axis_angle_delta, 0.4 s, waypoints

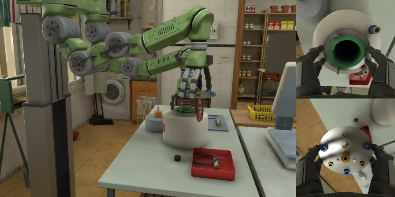R 635 -280 321, 0 1 -100, 39 92 1, 126, tips 19 -71 147, 18 72 147, -18 72 147, -18 -71 147. L 582 65 183, 0 0 -100, 100 3 0, 109, tips 19 62 147, 18 -62 147, -18 -63 147, -18 63 147. Base. Camera 646 -1235 503, -19 96 -21, 98 19 1

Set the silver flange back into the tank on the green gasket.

right position: 0.7 10.9 -0.3; rotation: -0.05 0.09 0.99 7.2; gripper: 11.2; thumb: -0.2 3.2 0.5; index: 0.5 -4.4 0.5; middle: 0.5 -5.1 0.4; ring: 0.5 4.5 0.4
left position: 0.2 3.9 3.6; rotation: -0.06 -0.02 1.00 3.8; gripper: 10.9; thumb: 0.0 0.0 0.0; index: 0.0 0.0 0.0; middle: 0.0 0.0 0.0; ring: 0.0 0.0 0.0
base: 0.0 0.0 0.0
